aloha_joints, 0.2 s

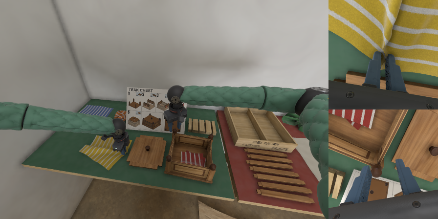R joints 83 45 -92 116 82 -86 53, 679 -136 187, 0 0 -100, -32 95 0, 41. L joints 91 39 -122 108 79 -60 -34, 690 167 14, 1 1 -100, 96 -28 0, 9. Torso joints 744. Camera 150 -10 717, 79 -10 -60, -13 -99 0
[1.596, 0.681, -2.138, 1.892, 1.379, -1.050, -0.598, 0.09, 1.449, 0.781, -1.609, 2.028, 1.425, -1.497, 0.926, 0.37, 0.744]

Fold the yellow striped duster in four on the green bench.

[1.589, 0.680, -2.138, 1.888, 1.378, -1.042, -0.599, 0.16, 1.450, 0.781, -1.608, 2.028, 1.426, -1.498, 0.926, 0.37, 0.743]
